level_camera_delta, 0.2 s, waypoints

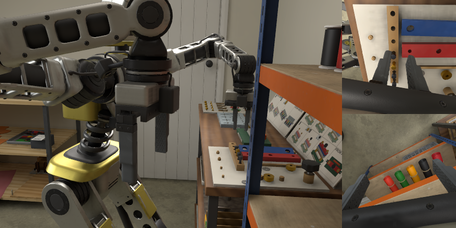R -33 178 432, 0 100 0, 33 0 94, 110. L 244 284 979, 1 100 1, 96 -1 -29, 26. Base. Camera 399, 0 24 97, 100 -2 0

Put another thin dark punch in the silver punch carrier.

R501500501 L487547475499501500499 B500500500
